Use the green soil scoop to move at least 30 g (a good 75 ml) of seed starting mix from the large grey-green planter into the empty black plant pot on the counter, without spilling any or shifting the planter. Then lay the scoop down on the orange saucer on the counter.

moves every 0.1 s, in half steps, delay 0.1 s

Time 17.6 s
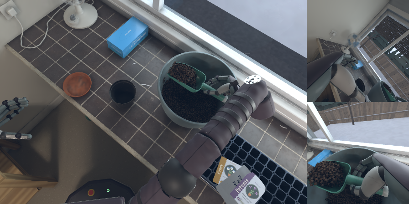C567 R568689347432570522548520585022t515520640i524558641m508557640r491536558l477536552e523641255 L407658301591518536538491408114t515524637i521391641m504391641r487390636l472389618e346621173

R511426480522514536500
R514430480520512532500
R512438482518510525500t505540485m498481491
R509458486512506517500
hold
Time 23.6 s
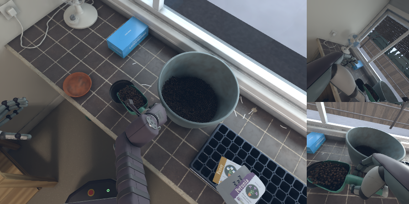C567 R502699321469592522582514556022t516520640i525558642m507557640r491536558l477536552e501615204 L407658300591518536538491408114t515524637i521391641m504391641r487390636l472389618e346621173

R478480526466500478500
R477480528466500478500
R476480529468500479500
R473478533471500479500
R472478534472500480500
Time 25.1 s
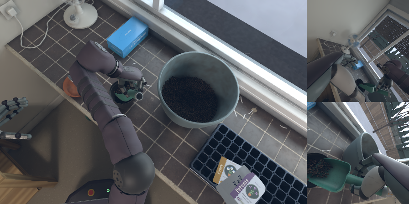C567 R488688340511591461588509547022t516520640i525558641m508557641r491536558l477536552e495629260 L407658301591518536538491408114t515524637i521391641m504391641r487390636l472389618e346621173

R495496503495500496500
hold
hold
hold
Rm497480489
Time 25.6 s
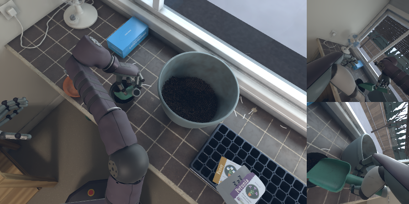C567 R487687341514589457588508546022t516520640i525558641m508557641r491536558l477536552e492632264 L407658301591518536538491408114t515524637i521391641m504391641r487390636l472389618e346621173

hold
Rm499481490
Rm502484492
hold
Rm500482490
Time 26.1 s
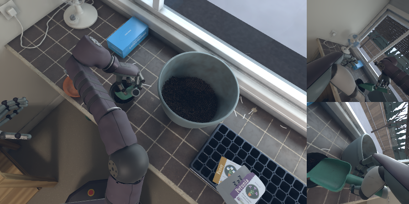C567 R487687341514589457588508546022t516520640i524558642m505557641r491536558l477536552e492632264 L407658301591518536538491408114t515524637i521391641m504391641r487390636l472389618e346621173

R501498498498500499500
hold
hold
hold
R508484484505500504500
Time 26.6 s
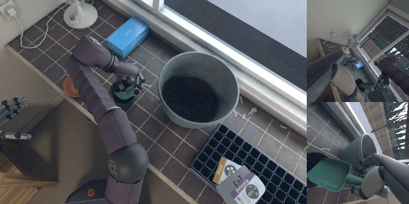C567 R487687341515589456588508546022t516520640i525558642m505557641r491536558l477536552e492632265 L407658301591518536538491408114t515524637i521391641m504391641r487390636l472389618e346621173

R517470470509500508500
R521456455515498513500
R512456453519494518500
R482478475522486523500t503540485
R451506504524478525500
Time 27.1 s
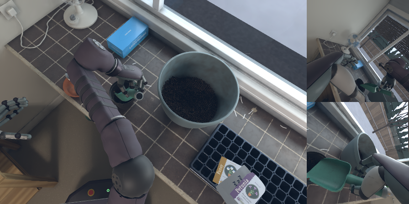C567 R489682336510592463587510548022t516520640i525558642m505557641r491536558l477536552e496626255 L407658301592518536538491408114t515524637i521391641m504391641r487390636l472389618e346621173

R425528529525472526500
R415540541525470526500
R409540545524470527500
R408538546524470527500
R405536549523472529500e506510515
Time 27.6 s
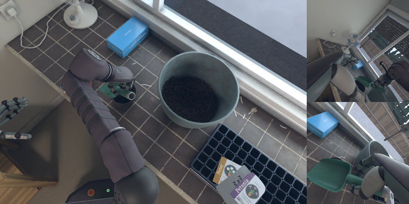C567 R475687342498598481574514565022t516520640i525558642m505557641r491536558l477536552e498623249 L407658301591518536538491408114t515524637i521391641m504391641r487390636l472389618e346621173

R406534552523472532500
R403534555522472533500
R400536556522472533500
R399542557519472534500t502540486
R398550559519474534500
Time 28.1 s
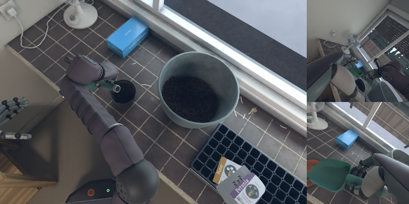C567 R454695354480598494556517581022t516520640i525558642m505557641r491536558l477536552e498626254 L407658301591518536538491408114t515524637i521391641m504391641r487390636l472389618e346621173

R402558560517476532500
R408568556514476530500
R417578551513478529500
R426586546511482527500e496554561
R441592537510486526500
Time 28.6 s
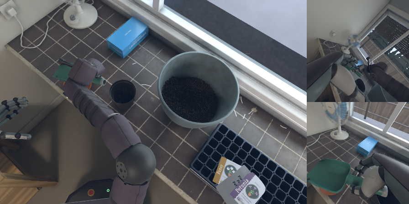C567 R433708367460592499536517592022t515521640i524558641m505557641r491536558l477536552e496634265 L407658301591518536538491408114t515524637i521391641m504391641r487390636l472389618e346621173

R453594529507488523500
R466584519506492518500
R477566512504494514500
R488540505
R495518503
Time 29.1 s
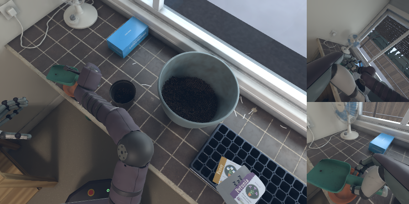C567 R423725374447585499526517595022t515521640i524558641m505557641r491536558l477536552e495643274 L407658301591518536538491408114t515524637i521391641m504391641r487390636l472389618e346621173

hold
hold
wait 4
Rt504539486m500480489
hold
hold
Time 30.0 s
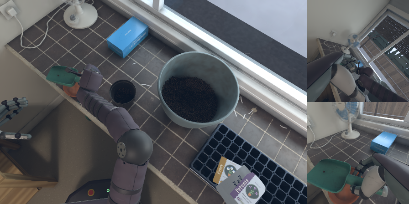C567 R422728374446584499525517595022t515521640i524558641m506557641r491536558l477536552e495644276 L407658301591518536538491408114t515524637i521391641m504391641r487390636l472389618e346621173

hold
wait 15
Rt505539486m499480488
hold
hold
hold
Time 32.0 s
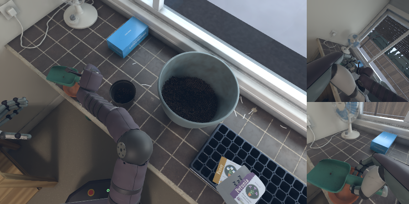C567 R422728374446584499525517595022t516520640i525558641m507557640r491536558l477536552e495644276 L407658301591518536538491408114t515524637i521391641m504391641r487390636l472389618e346621173

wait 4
R501518498502502501500
R500540500502502504500
R500558500502504504500
R500560500e492522519
R500550497
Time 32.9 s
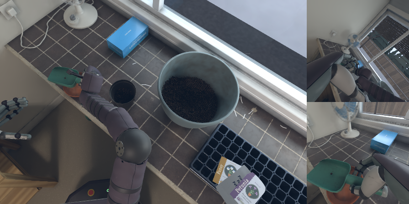C567 R422733375445583501526517595022t516520640i525558641m507557640r491536558l477536552e494645277 L407658301591518536538491408114t515524637i521391641m504391641r487390636l472389618e346621173

R500538497
R501520498
hold
R501502498
hold
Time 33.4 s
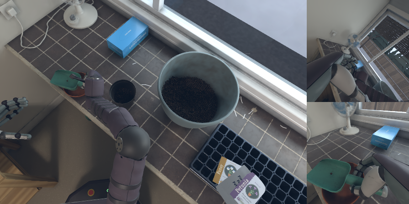C567 R422741375444583501527516595022t516520640i525558641m507557640r491536558l477536552e493648279 L407658301591518536538491408114t515524637i521391641m504391641r487390636l472389618e347621173

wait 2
Rt502521495i498489496m499489495
Rt501500500i500499500m500499500
Rt500498500i500502500m500502500
Rt500497500i499504500m500504500
Rt499493499i500511499m500511499r500499503l500498503
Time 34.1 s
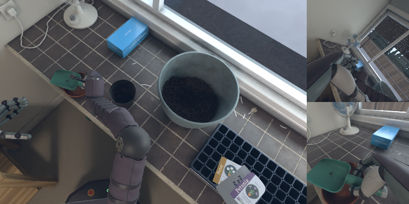C567 R422741375444583501527516595027t516517640i525560642m507559641r491536558l477536552e494648279 L407658301591518536538491408114t515524637i521391641m504391641r487390636l472389618e347621173

Rt499490499i499514499m499515499r500498506l501497506
Rt499496500i499509499m499510500r500498506l501497507
Rt499501500r500499507l501498506
R507490498i500499500m500499500r500498506l500499504
R515474497i500499500m500499500l500499503
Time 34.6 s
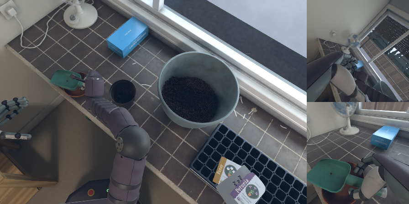C567 R422741375444583501527516595046t515512639i524572640m506572640r491533568l478532561e494648279 L407658301591518536538491408114t515524637i521391641m504391641r487390636l472389618e346621173

R524448499r500499502
R530424498
R529402496r500500501
R528388492
R526382480t500488500i500512500m500512500
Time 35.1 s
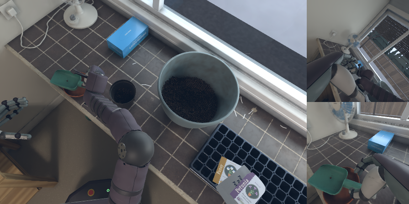C567 R427728375444583502527516595045t515512639i524572641m506572640r491532570l478531562e496643275 L407658301591518536538491408114t515524637i521391641m504391641r487390636l472389618e346621173

R525380463t500486500i500514500m500514500
R523384449e533454437
R521392442
R519408446
R515428453
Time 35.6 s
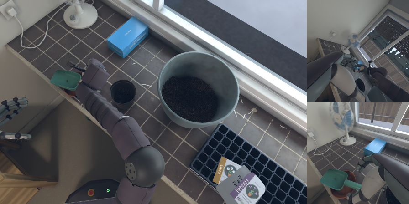C567 R432704367444583502527516595072t515498639i524585641m506586640r491532570l478531562e502634262 L407658301592518536538491408114t515524637i521391641m504391641r487390636l472389618e346621173

R511452468
R505474481
hold
hold
hold
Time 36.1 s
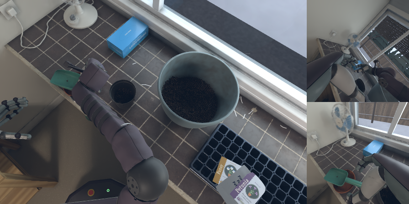C567 R434696362444583501527516595072t515498639i524585641m506586640r491532570l478531562e504629255 L407658301591518536538491408114t515524637i521391641m504391641r487390636l472389618e347621173

hold
hold
R503498497
hold
hold
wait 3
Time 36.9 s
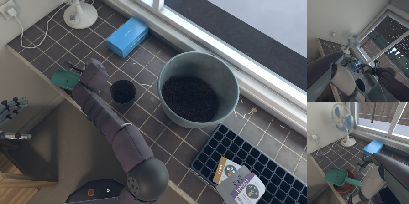C567 R434696362444583501527516595072t515498639i524585641m506586640r491532570l478531562e504629255 L407658301591518536538491408114t515524637i521391641m504391641r487390636l472389618e347621173

hold
hold
hold
hold
hold
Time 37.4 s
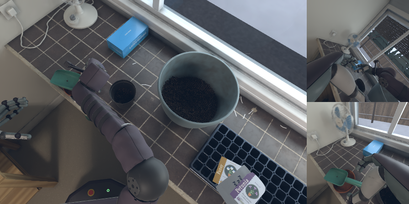C567 R434696362444583501527516595072t515498639i524585641m506586640r491532570l478531562e504629255 L407658301591518536538491408114t515524637i521391641m504391641r487390636l472389618e347621173

done
